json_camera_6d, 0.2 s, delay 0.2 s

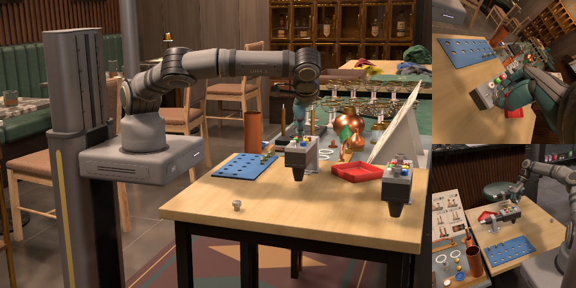R 222 -34 1418, 3 97 25, 12 -26 96, 16, tips 13 24 104, 20 51 106, 6 53 105. Base. Camera 488, -3 -97 -25
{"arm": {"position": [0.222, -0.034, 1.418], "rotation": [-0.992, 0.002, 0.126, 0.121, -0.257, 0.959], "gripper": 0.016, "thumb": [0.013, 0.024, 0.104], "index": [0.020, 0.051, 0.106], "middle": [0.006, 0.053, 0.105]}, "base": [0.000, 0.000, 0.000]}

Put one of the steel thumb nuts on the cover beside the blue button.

{"arm": {"position": [0.213, -0.029, 1.423], "rotation": [-0.999, 0.019, 0.049, 0.043, -0.261, 0.964], "gripper": 0.001, "thumb": [0.014, 0.030, 0.103], "index": [0.019, 0.048, 0.104], "middle": [0.005, 0.051, 0.105]}, "base": [0.000, 0.000, 0.000]}
